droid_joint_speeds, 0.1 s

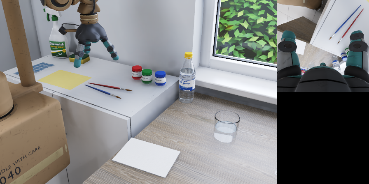R joints -66 2 130 0 90 -24, 179 340 1003, 0 0 -100, 0 100 0, 133, tips 0 -80 120, 70 40 120, -70 40 120. Torso joints 78. Camera 872 -366 1353, -51 73 -46, 82 57 -3

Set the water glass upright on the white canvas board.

[0.00, 0.01, 0.01, 0.00, 0.00, 0.00, 0.00, 0.000, 0.000, 0.000, 0.000, 0.000, 0.000, 0.000, 0.000, 0.000, 0.000]
